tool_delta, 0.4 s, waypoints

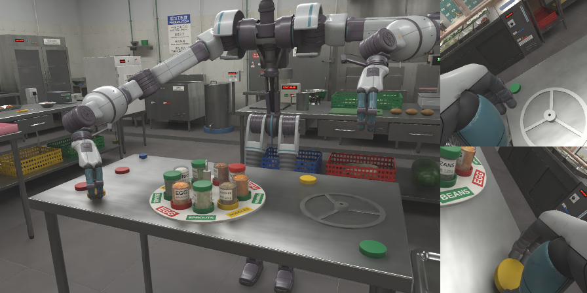R -425 413 1052, 1 100 0, 40 0 -92, 49, tips 22 22 153, 30 92 154, 5 91 154. L 429 198 999, 0 100 -1, 37 1 93, 75, tips 21 -10 153, 30 -106 155, 6 -106 155. Base. Camera 445, -1 25 97, 100 3 0

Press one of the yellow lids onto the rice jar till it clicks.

R626528422500500471485t503536491i499476494m501487496 L500501500500500500501t499500500i500499500m500500500 B500500500
